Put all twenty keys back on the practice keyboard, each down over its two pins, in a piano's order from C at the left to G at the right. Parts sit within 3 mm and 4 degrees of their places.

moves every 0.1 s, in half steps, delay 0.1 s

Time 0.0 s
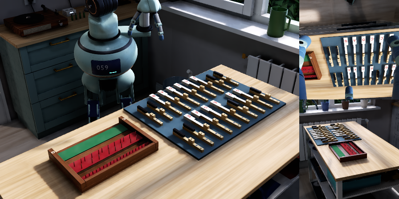C531 R499634607501600500599499510142t500418647i571541647m429541647e445531661

hold
R500494500
R500478498e502480500
R500468496498500500500e504462498
R500472496e506460498
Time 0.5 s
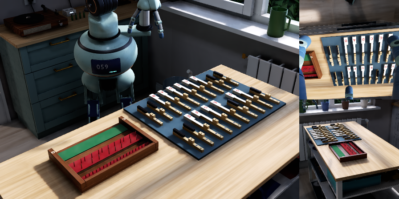C531 R499629607501600499599499510142t500418647i571541647m429541647e445527662

R500490500502500500500e504478496
R500502506
hold
hold
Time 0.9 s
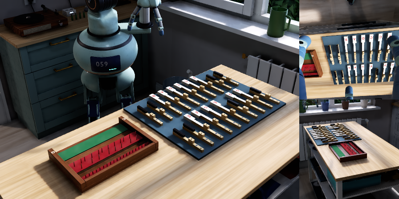C531 R499628607501600500599499510142t500418647i571541647m429541647e446524661

hold
R493510487t500502500i498499500m502499500
R483526481t500512500i490494500m510494500
R468548470i490494500m510494500
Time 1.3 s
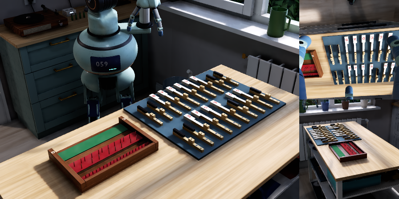C531 R498630605501600500599499510142t500419647i570540647m430540647e446524661

R457564459t500510500i491495500m509495500
R452576450t500507499i491495499m509495499
R450576448t500506500i491495500m509495500
R448578448500500502500t500505500i491495500m509495500
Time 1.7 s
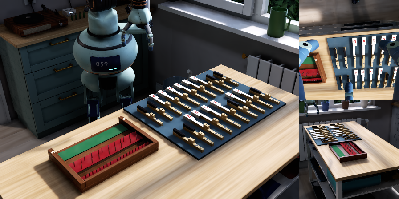C531 R489644596501600500599499510116t500433647i557533647m443533647e450526653

R448578448t500506500i490494500m510494500
R450578448t500507500i490494500m510494500
R448580448t500508500i490494500m510494500
R448580448t500508500i490494500m510494500
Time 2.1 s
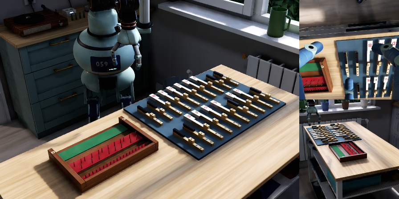C531 R476663583500600501599500510090t500442647i544525647m456525647e454534633

R450578448t500508500i490494500m510494500
R450576448t500508500i489494500m511494500
R453570452t500508500i489494500m511494500
R465556465t500511500i489494500m511494500
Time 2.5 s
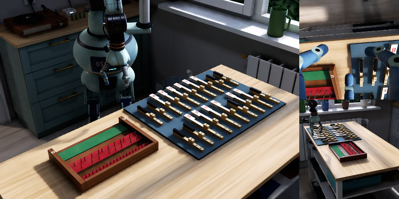C531 R466678573500600501599500510069t500450647i534519647m466519647e454541620

R478534476t500512500i489494500m511494500
R489516487t500512500i495497500m505497500
Rt500512500i496497500m504497500
R500500502500500500500t500513500
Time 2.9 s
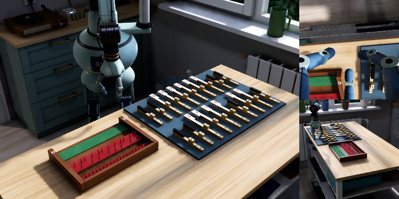C531 R462685569500600500599500510044t500464647i524514647m476514647e453548612

Rt500505498i491495497m509495497
R500500500t500504500i499500500m501500500
Rt500502500
Ri503502501m497502501 B501503506
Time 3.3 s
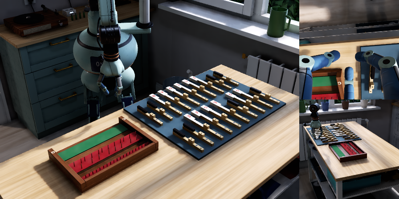C531 R462685569500600500599500510033t500473646i520512646m480512646e453547612

B501508517
B502515529
B503521539
B504526549
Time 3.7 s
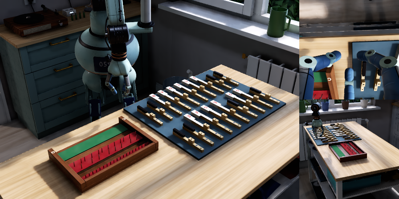C531 R476685571500600500598500518034t500475647i521512647m478512647e463547613

B504529556
B504532562
B505534568
B505535569
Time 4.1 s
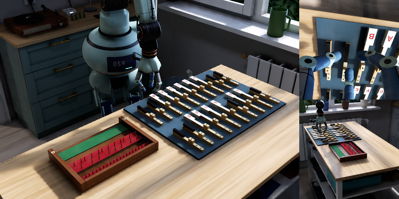C531 R508685579500600500593500536034t500475647i522512647m478512647e487548618

B504535568
B504534566
B504532564
B504529558
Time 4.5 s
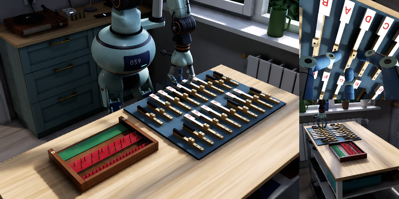C531 R540685595500600500584500554034t500475647i522512647m478512647e512548629

B504525548
B503520539
B502514529
B501508517
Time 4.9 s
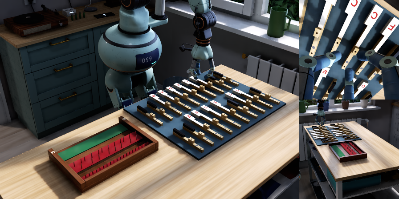C531 R558685608500600500577500564034t500475647i522512647m478512647e526547638

hold
hold
R496508496 B500500500
R494516496
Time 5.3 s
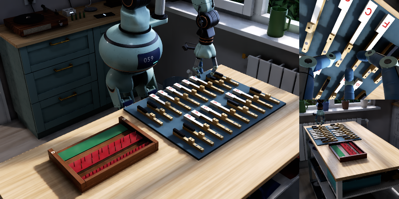C531 R559685608500600500576500565034t500475647i522512647m478512647e527547639

R490528493500498500500
R487536489500496500500
R487530489
R492520493
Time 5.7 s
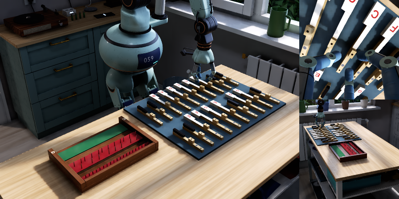C531 R557692606500600501575500566034t500475647i522512647m478512647e529552634

R496510498
hold
hold
R500506500
R502512500
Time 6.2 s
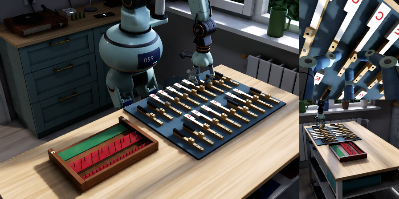C531 R556693606500600500575500566034t500475647i522512647m478512647e529553633

R502518500
R502524500t500505500i496497500m504497500
R500526500
R500522498t500505500i496497500m504497500
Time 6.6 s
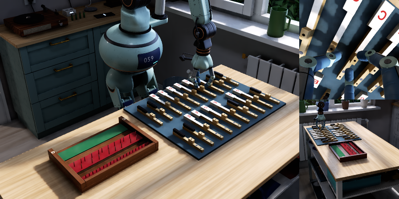C531 R557698606500600500575500566030t500477647i520512647m480512647e532557631

R500514500t500505500i495498500m505498500
R500506500t500505500i498499500m505498500
R500502500t500505500i499500500m501500500
R500502500t500505500i500501499m500501499
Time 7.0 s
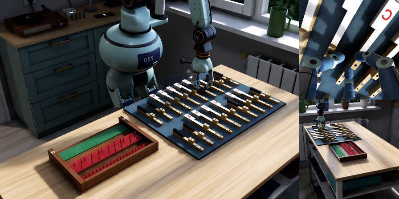C531 R557700606500600500575500566022t500482647i518509647m483509647e532558630

Rt500505500
Rt500505500
Rt500505500
Rt500505500
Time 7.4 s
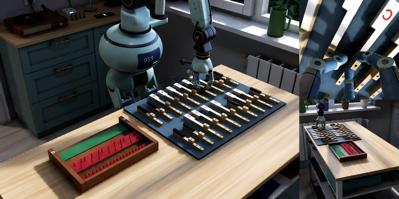C531 R557700606500600500575500566019t500489647i518510646m482510647e533558630

Rt500505500
Rt500502500i499500500m501500500
Rt500502498i495497498m505497498
Rt500504497i492496497m508496497
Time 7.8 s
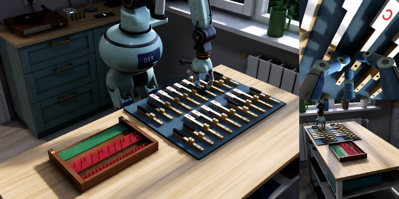C531 R557700606500600500575500566016t500494647i518510646m482510647e533558630

Rm508496496
Ri492497497m509497497
Rt500502499
Ri492498497m508498497
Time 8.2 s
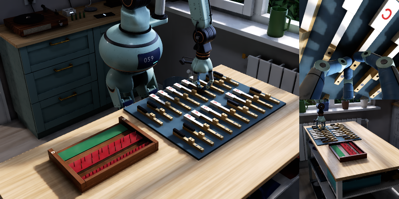C531 R557700606500600500575500566010t500498644i517507646m483507646e533558630

Ri492498497
hold
hold
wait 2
R500498500
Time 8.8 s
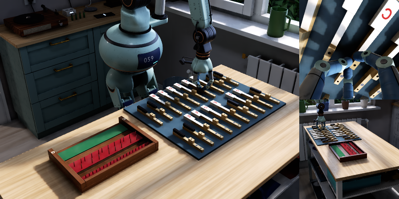C531 R557700606500600500575500566009t500498643i517507646m484507646e533558630

R500494500
R500480500
R498462496
R487438483
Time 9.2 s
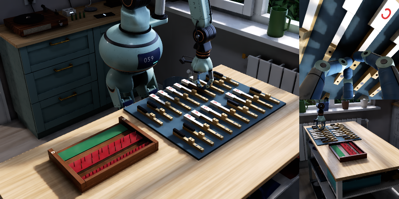C531 R557697606500600500575500566009t500498643i517507646m484506646e531555632

R472428466
R454444440
R442470423502500500500
R436486413504500500500
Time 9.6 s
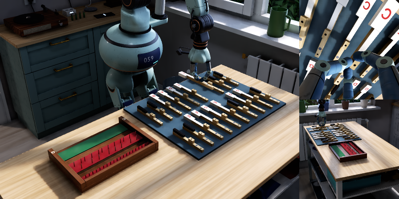C531 R551685599500600500575500566009t500498643i517507646m484506646e523549633

R434496413
R432500413502500500500
R434500415502500500500
R434500413502500502500
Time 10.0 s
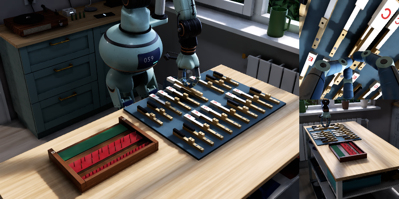C531 R536684580501600503575498566009t500498643i517507646m484506646e514551624

R435502411
R435502411500500500500
R432500413502500500500
R432500413
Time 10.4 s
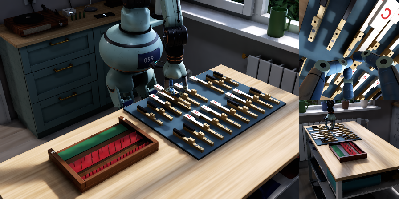C531 R522684561501600505575497566009t500498643i517507646m484506646e506557615

R434500413
R434500413502500500500
R433500411
R434502413502500502500
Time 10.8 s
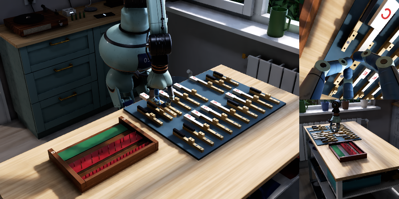C531 R507683542501600507575495566009t500498643i517507646m484506646e498567605

R434502413
R434504413500500500500
R442504421500500500500
R458508445500500500500
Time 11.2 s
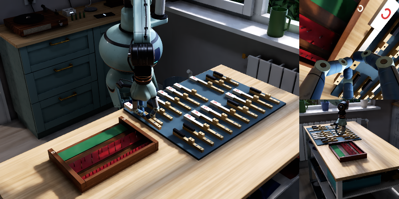C531 R491684521500600509575494566009t500498643i517507646m484506646e487589594

R476510468
R489506483
R496502494
hold
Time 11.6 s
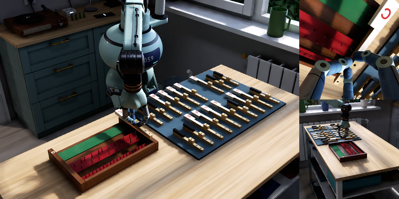C531 R486685515500600509574494567009t500498643i517507646m484506646e485597592

hold
R498502500
R496506502502500498500
R494508504504500496500
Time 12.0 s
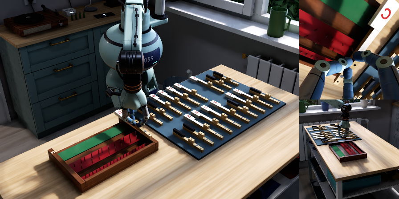C531 R486686515500600509574494567009t500498643i517507646m484506646e485597591

R494508504
R496504504502498500500
hold
hold
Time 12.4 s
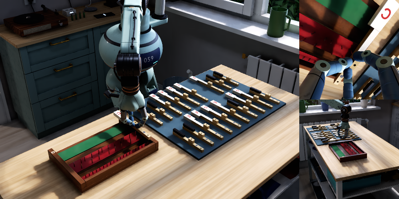C531 R485687515501599511574492567009t500498643i517507646m484506646e484598591

hold
R500502500500502498500
R500506500
R500512500
R500514500
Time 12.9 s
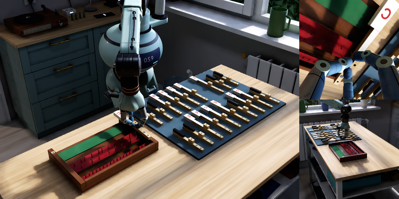C531 R485688515502599511574491566009t500498643i517507646m484506646e484599591

R500514500
R500512500
R500510500
R500508500
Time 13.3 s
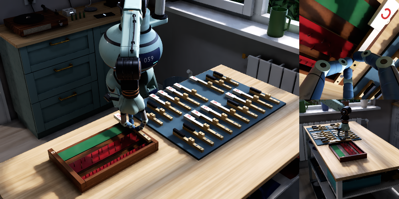C531 R485691515502599511574491566009t500498643i517507646m484506646e484601591

R500506500500498500500
R500506500
R498512500498498498500
R498514502496498496500
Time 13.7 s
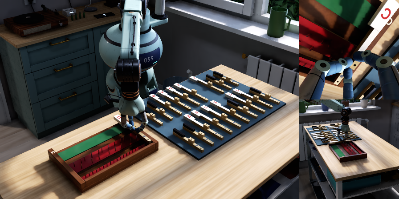C531 R485693515502599511574491567009t500498643i517507646m484506646e484602590

R498512504494502496500
R498508504494504496500
R500504502
R500502500498502498500
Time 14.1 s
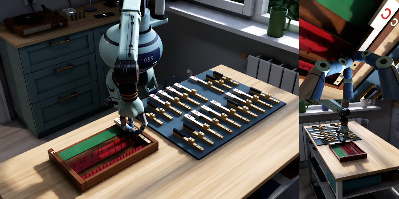C531 R484695516506600508574491567009t500498643i517507646m484506646e483599591

hold
hold
hold
Rt500495501i494500498m505500498
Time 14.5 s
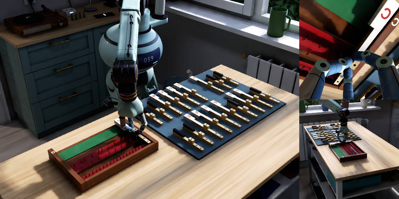C531 R484695516506600507574491566009t500498643i517507646m484506646e482598591

Rt500486503i499502500m500503500
Rt500480503i502504501m497505501
Rt500483502i503505501m497505501
R500500500t500486502
